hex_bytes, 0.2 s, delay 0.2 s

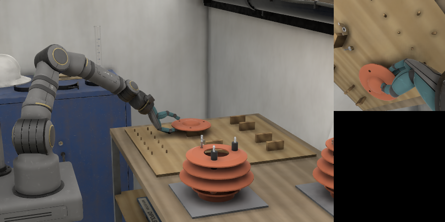R 29 573 1800, 95 12 27, -10 99 -8, 21, tips 14 25 102, 21 59 107, 6 58 107. Base. Camera 628, 0 28 96, 100 1 0

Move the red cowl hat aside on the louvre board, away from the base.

8008017FF7697F481FBFF800800800800800800800800800800800800
